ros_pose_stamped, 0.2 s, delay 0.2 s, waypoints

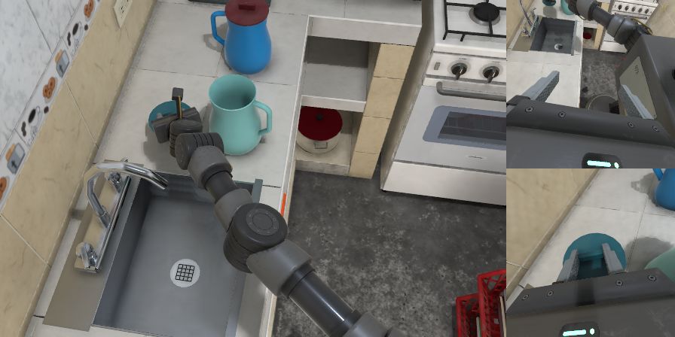R 659 -864 460, 44 -71 -54, -85 -52 0, 43. L 323 61 738, -7 -81 -58, -99 13 -7, 110. Camera 299 -89 1482, 10 -53 -84, -99 -16 -2
right_pose: {position: {x: 0.6592, y: -0.8641, z: 0.4599}, orientation: {x: 0.767, y: -0.429, z: 0.417, w: 0.233}}
right_gripper: {position: 0.0428}
left_pose: {position: {x: 0.3232, y: 0.0612, z: 0.7378}, orientation: {x: 0.574, y: -0.680, z: 0.323, w: 0.323}}
left_gripper: {position: 0.1100}

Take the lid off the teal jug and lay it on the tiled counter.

right_pose: {position: {x: 0.6581, y: -0.8650, z: 0.4111}, orientation: {x: 0.767, y: -0.429, z: 0.417, w: 0.233}}
right_gripper: {position: 0.0330}
left_pose: {position: {x: 0.3232, y: 0.0611, z: 0.7374}, orientation: {x: 0.574, y: -0.680, z: 0.323, w: 0.323}}
